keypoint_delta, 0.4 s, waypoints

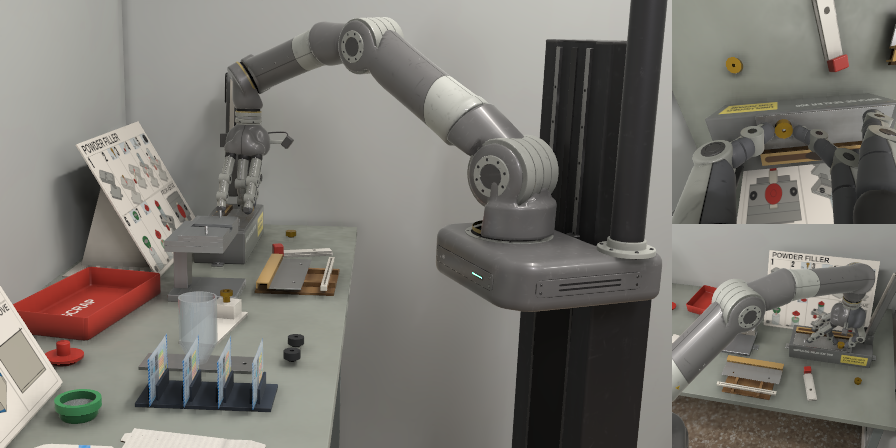R -195 392 1962, -1 100 -5, -18 -5 -98, 25, tips 0 -26 175, 30 108 170, 0 22 177, -30 107 170. Base. Camera 493, 0 22 98, 100 -2 0

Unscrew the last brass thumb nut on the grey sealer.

R501501500513501503482500498t500498500i500510492m500503500r500512491 B500500500
